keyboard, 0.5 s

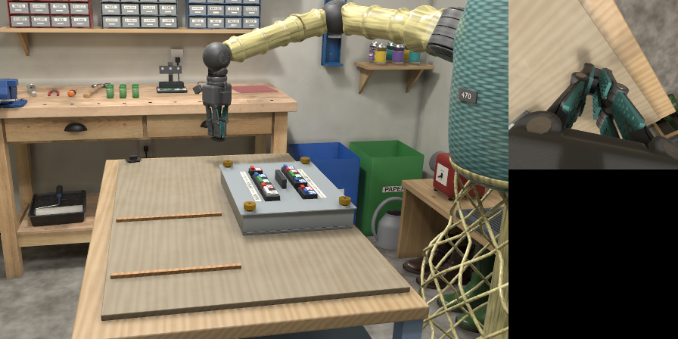R -110 415 1684, 0 100 0, 70 0 71, 11. Base. Camera 528, 1 31 95, 100 -2 0

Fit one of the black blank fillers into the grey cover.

> d31 r20 s78 q14 x11
